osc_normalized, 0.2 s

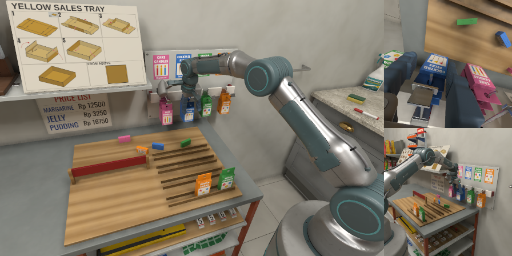R 799 81 958, 19 -3 -98, 16 99 0, 64. Base. Camera -17 554 1507, 69 -44 -57, -49 -87 7

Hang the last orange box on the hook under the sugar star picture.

[-0.010, 0.000, -0.001, 0.000, 0.000, 0.000, -0.42, 0.000, 0.000, 0.000]
